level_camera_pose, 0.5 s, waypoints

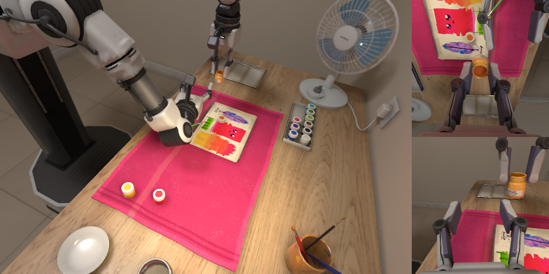R 15 402 588, 24 0 97, 97 0 -24, 60. L 77 354 605, 1 100 -1, -90 2 43, 24. Camera 1301, 7 74 67, 100 -9 0
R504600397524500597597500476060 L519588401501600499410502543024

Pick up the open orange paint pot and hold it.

R507600410525500597597500475060 L507590411500600500401500517000
